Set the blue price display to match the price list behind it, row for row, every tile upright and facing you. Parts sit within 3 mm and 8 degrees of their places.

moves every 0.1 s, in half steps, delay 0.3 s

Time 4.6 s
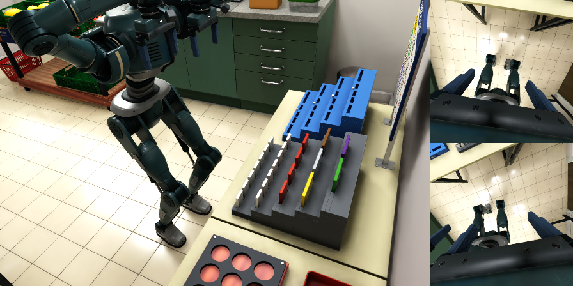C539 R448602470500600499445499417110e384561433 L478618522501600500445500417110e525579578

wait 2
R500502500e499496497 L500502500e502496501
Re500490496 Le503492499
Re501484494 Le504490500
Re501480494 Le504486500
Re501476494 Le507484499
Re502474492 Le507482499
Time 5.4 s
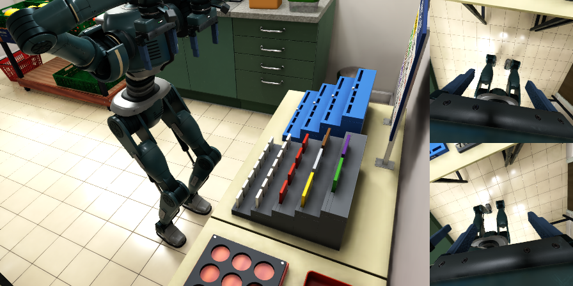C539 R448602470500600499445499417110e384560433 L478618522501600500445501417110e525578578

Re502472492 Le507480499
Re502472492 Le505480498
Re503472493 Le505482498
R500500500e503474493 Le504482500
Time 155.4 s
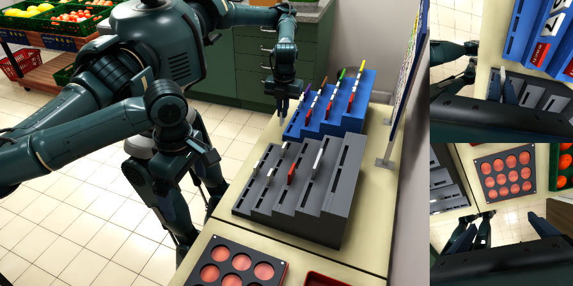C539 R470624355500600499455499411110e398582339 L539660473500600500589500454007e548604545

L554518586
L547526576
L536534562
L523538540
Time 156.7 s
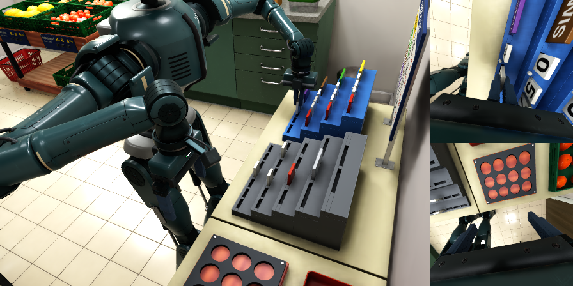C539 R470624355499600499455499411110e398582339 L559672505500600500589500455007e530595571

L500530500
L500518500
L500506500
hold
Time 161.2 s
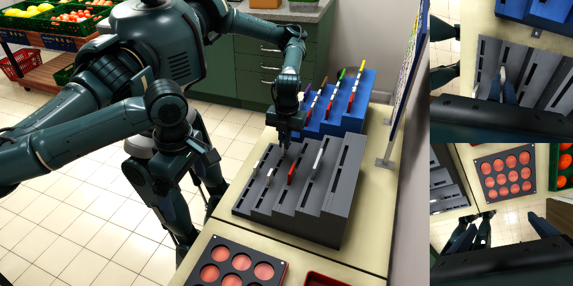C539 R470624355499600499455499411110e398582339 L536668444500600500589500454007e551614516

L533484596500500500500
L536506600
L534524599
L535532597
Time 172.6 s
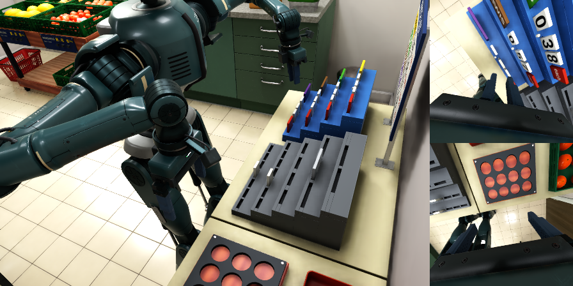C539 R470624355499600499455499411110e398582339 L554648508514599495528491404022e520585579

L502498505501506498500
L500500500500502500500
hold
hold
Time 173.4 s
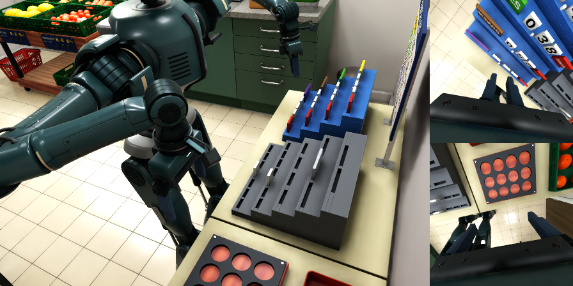C539 R470624355499600499455499411110e398582339 L556645514517598492504491401022e511581584

hold
hold
hold
hold
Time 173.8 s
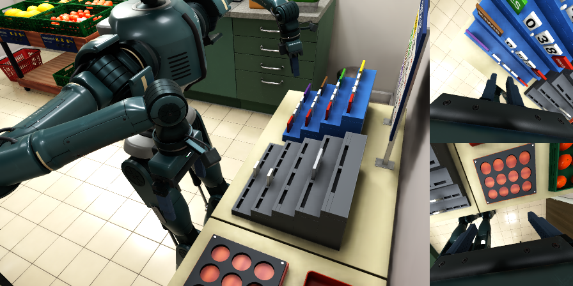C539 R470624355499600499455499411110e398582339 L556645514517598492504491401022e511581584

done
